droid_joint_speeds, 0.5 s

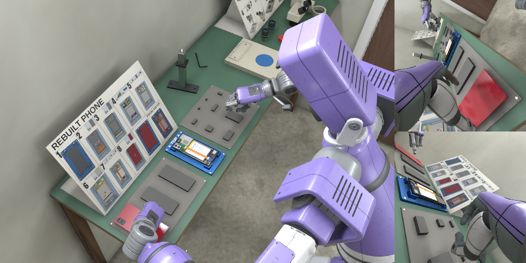R joints 29 57 -15 132 46 -38 -2, 468 -161 72, 47 17 -87, 59 67 45, 8, tips 18 30 106, 18 63 108, 6 44 74, -10 40 66. L joints 57 82 -40 99 122 -49 -107, 490 348 53, 53 -2 -85, 2 100 -1, 58, tips 15 3 125, 15 -97 126, 6 -44 74, -10 -40 66. Torso joints 408. Base. Camera 87 708 1159, 32 -52 -79, -85 -53 0

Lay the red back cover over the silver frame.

[0.00, 0.00, 0.00, 0.00, 0.00, 0.00, 0.00, 0.91, 0.000, 0.000, 0.000, 0.000, 0.000, 0.000, 0.000, 0.000, 0.000, 0.000, 0.000, 0.000, -0.03, -0.17, -0.03, -0.16, -0.09, 0.03, -0.06, 0.39, 0.000, 0.000, 0.000, 0.000, 0.000, 0.000, 0.000, 0.000, 0.000, 0.000, 0.000, 0.000, 0.000, 0.000, 0.000, 0.000]
